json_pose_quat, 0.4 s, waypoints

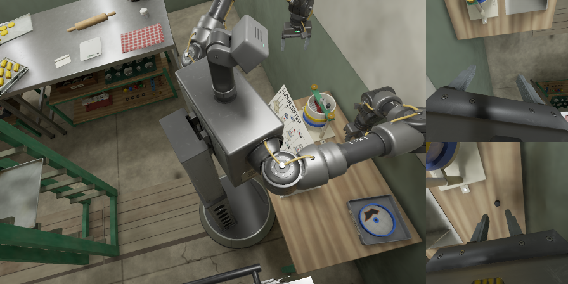R 561 -179 103, 0 0 -100, 97 -25 0, 36. L 545 266 313, 0 0 -100, -82 57 0, 89. Base. Camera -109 -432 1154, 10 48 -87, 87 -46 -15
{"right": {"position": [0.561, -0.179, 0.103], "rotation": [0.001, -0.792, -0.611, 0.001], "gripper": 0.036}, "left": {"position": [0.545, 0.266, 0.313], "rotation": [0.002, -0.466, 0.885, 0.000], "gripper": 0.089}, "base": [0.000, 0.000, 0.000]}

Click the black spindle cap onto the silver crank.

{"right": {"position": [0.562, -0.180, 0.015], "rotation": [-0.001, -0.792, -0.610, -0.001]}, "left": {"position": [0.545, 0.266, 0.312]}}
